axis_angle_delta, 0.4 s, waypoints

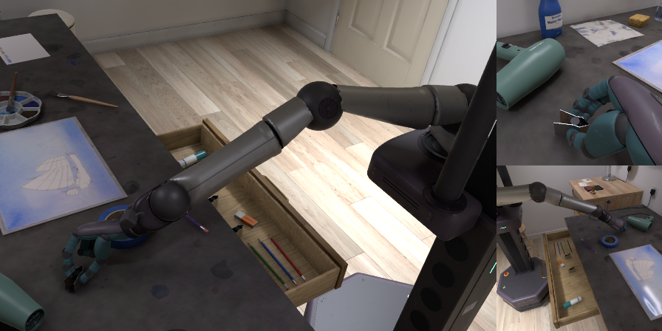R 227 832 784, -25 52 -81, 81 57 11, 12, tips 15 34 124, 24 61 125, 6 60 125, -9 40 61, -21 40 55. Camera -483 997 1628, 62 -48 -62, -54 -84 11

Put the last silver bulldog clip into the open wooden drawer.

position: 0.2 -1.0 4.6; gripper: 0.0; thumb: 0.0 0.9 -0.2; index: -0.1 -0.4 -0.1; middle: 0.0 -0.5 -0.2; ring: 0.0 0.0 -0.3; little: 0.0 0.1 -0.2
